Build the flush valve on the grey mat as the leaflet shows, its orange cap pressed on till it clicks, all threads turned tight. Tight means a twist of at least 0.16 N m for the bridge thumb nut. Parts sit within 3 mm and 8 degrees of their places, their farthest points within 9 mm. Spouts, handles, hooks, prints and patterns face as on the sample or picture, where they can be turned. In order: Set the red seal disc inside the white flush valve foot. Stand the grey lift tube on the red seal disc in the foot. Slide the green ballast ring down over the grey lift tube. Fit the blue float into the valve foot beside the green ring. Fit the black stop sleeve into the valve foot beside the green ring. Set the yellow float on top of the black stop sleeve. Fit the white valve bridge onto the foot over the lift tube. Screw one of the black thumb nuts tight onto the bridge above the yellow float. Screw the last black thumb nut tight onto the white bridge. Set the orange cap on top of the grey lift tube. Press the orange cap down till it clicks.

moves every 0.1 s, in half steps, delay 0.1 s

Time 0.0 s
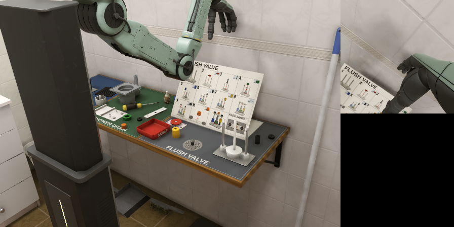C528 R547590611500600500560500580115t519487648i527625649m505626650r484626645e501604547

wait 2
Ri501500500m501500500r500488501
Ri502500500m502500500r500451492
Ri503500500m502500500r502430465
Rm502500500r503441438
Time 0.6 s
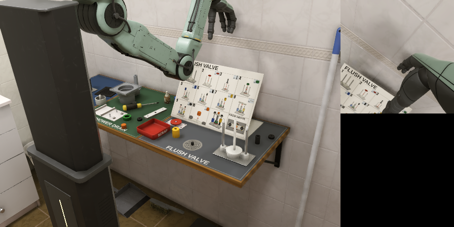C528 R547590611500600500560500580115t519487648i529625649m507626650r483591643e501604547

Rr504473445
hold
Rr500500491
hold
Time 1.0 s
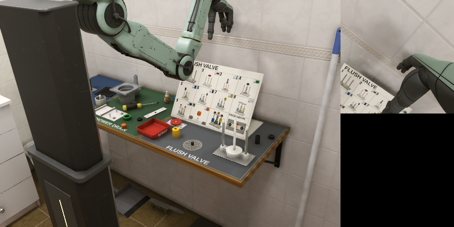C528 R547590611500600500560500580115t519487647i530625649m508626650r487549581e501604547

B500500499
B500500495
B500500490
B500500485
B500500481
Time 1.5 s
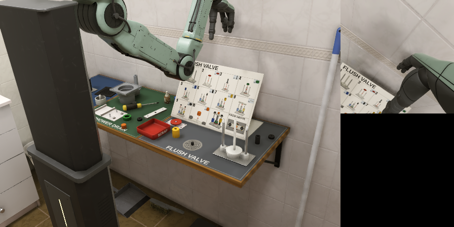C528 R549590610500600500562500579115t519487647i530625649m508626650r487548580e502604546

B500500476
R502500498 B500500472
B500500468
B500500464
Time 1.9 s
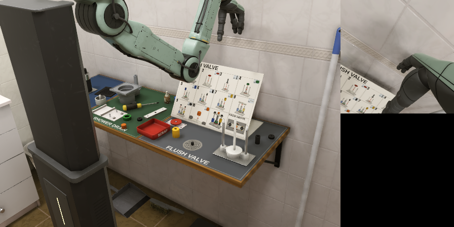C528 R559590601500600500567500574115t519487647i530625649m508626650r487548580e508604541

B500500459
B500500456
B500500453
B500500449
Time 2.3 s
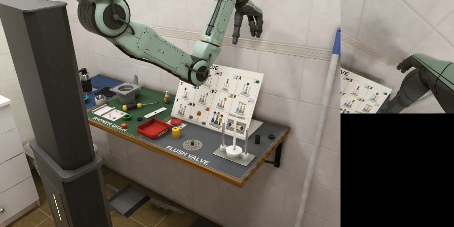C528 R574590585500600500576500565115t519487647i530625649m508626650r487548580e516604532

B500500446
R502500498 B500500443
B500500441
B500500438
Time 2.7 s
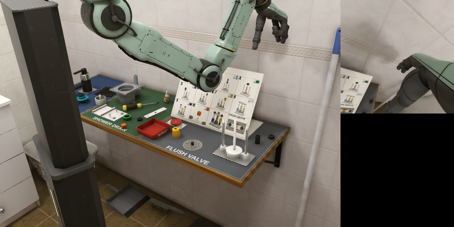C528 R592591560500600500586500552115t519487647i530625649m508626650r487548580e525604518

B500500436
B500500434
B500500434
B500500432
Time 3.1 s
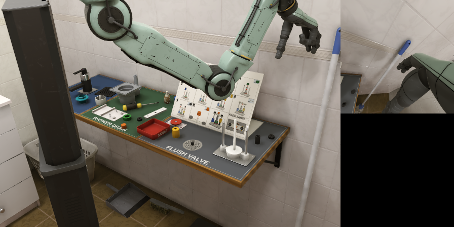C528 R607591528500600500594500534115t519487647i530625649m508626650r487548580e533604499

B500500431
B500500431
B500500431
B500500431
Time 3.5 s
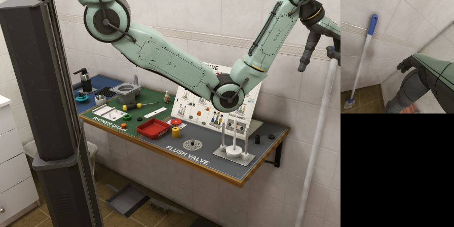C528 R615591490500600500599500513115t519487647i530625649m508626650r487548580e537604478

B500500431
B500500432
B500500434
B500500436
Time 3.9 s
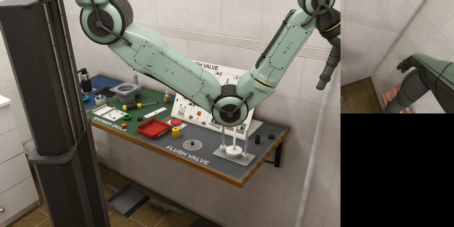C528 R615591452500600500600500492115t519487647i530625649m508626650r487548580e536604456

B500500437
B500500439
B500500441
B500500444
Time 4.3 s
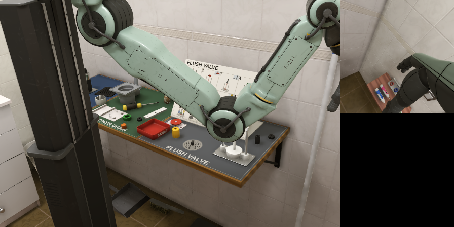C528 R608591417500600500596500472115t519487647i530625649m508626650r487548580e532604437

B500500447
B500500450
B500500453
R500498502 B500500457
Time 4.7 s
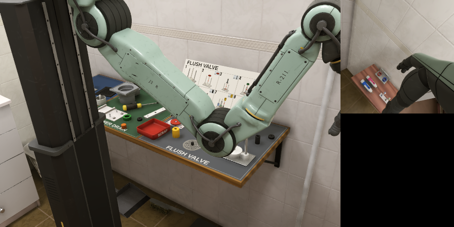C528 R597591389500600500590500457115t519487647i530625649m508626650r487548580e525604422

B500500461
B500500465
B500500469
R500500502 B500500473
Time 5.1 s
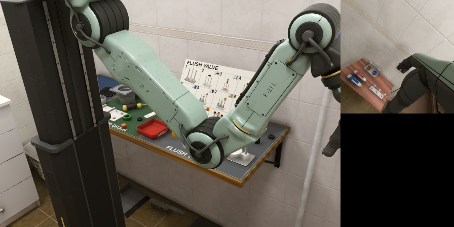C528 R586590370500600500584500446115t519487647i530625649m508626650r487548580e518604411

B500500478
B500500483
R502500502 B500500487
B500500491
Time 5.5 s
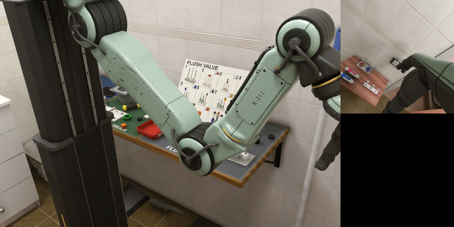C528 R578590360500600500580500440115t519487647i530625649m508626650r487548580e514604406

hold
B496500499
B487500500
B477500501
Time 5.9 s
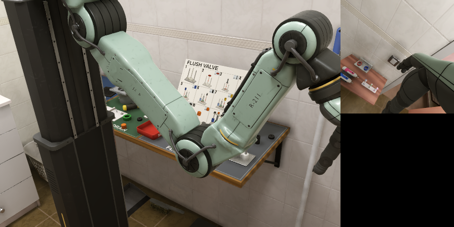C528 R576591358500600500579500438115t519487647i530625649m508626650r487548580e513604405

B467500501
B458500500
B451500500
B447500500
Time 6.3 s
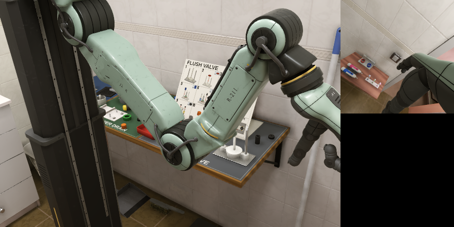C528 R565591367500600500579500439115t519487647i530625649m508626650r487548580e502604414

B444500500
B443500500
B444500500
B447500499
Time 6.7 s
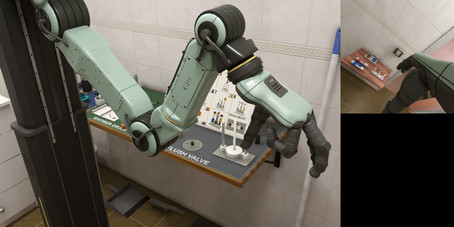C528 R546590382500600500579500439115t519487647i530625649m508626650r487548580e482604429

B452500499
B459500500
B467500500
B476500500
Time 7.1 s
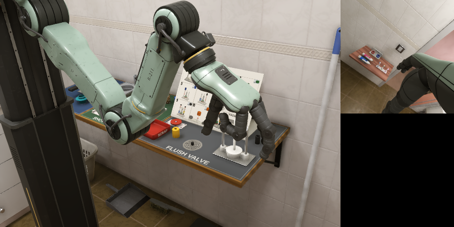C528 R528590395501600500579499438115t519487647i530625649m508626650r487548580e465604442

B486500500
B495500501
B500500504
B501500510
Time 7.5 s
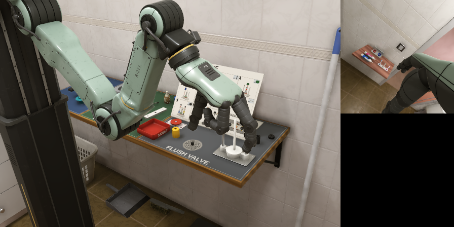C528 R522590400501600500579499438115t519487647i530625649m508626650r487548580e459604447

B500500516
R498498504 B500500522
R499498506 B500500527
B500500532
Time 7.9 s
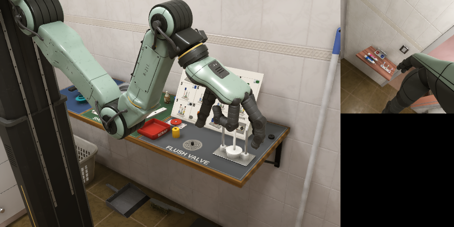C528 R528590406500600500582500442115t519487647i530625649m508626650r487548580e462604450

B500500537
R502500500 B500500542
B500500547
B500500551
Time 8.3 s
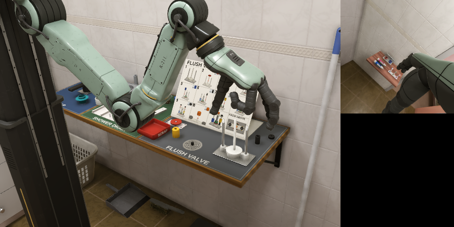C528 R539591423500600500588500452115t519487647i530625649m508626650r487548580e469604459

B500500554
B500500557
B500500560
R500500502 B500500563
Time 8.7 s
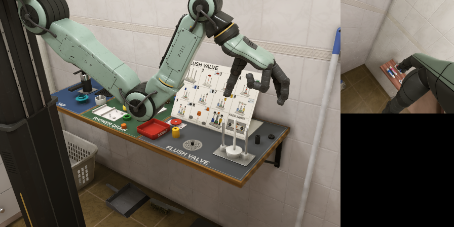C528 R552590451500600500594500467115t519487647i530625649m508626650r487548580e477604474

B500500565
B500500566
B500500567
B500500568
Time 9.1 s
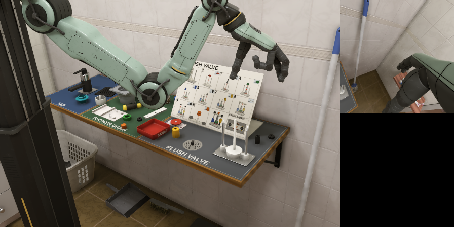C528 R561590486500600500599500487115t519487647i530625649m508626650r487548580e482604494

B500500568
B500500568
B500500567
B500500565
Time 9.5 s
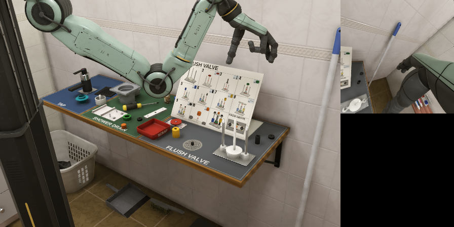C528 R562590524500600500600500508115t519487647i530625649m508626650r487548580e484604515

B500500563
B500500561
B500500559
B500500555
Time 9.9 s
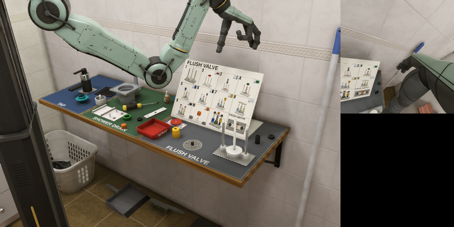C528 R556590559500600500596500527115t519487647i530625649m508626650r487548580e481604535

B500500551
R500500498 B500500548
B500500543
B500500538
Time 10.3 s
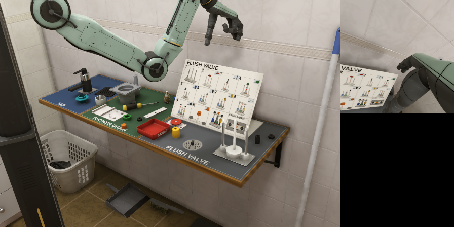C528 R546590586500600500590500543115t519487647i530625649m508626650r487548580e476604551

B500500534
R502500498 B500500529
B500500523
B500500517
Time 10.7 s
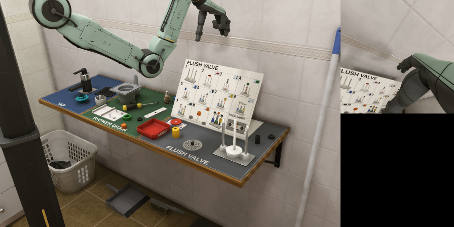C528 R537590603500600500585500552115t519487647i530625649m508626650r487548580e471604560

R502498498 B500500512
B500500507
R500500498
hold
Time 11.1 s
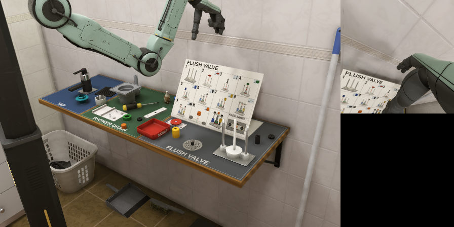C528 R534590609500600500583500556115t519487647i530625649m508626650r487548580e469604564

hold
hold
R494512499500502500500t500503501i500494501m500497500
R488528497500504500500t500507501i500491501m500493500
R477554496500508500500t500510501i500489500m500490500
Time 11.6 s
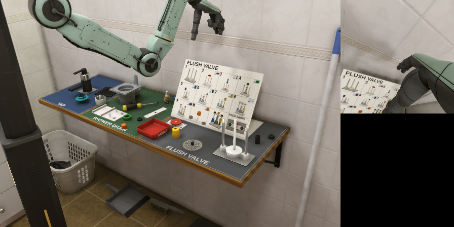C528 R533591609500600500584500555115t519487648i530623650m508625650r487548580e469605563

R467576493500512500500t500510500i500490500m500489500
R461590490500514500500t500510500i500490500m500489500
R459596490500516500500t500510500i500495500m500489500
R459598490500516500500t500505500i500496500m500495500
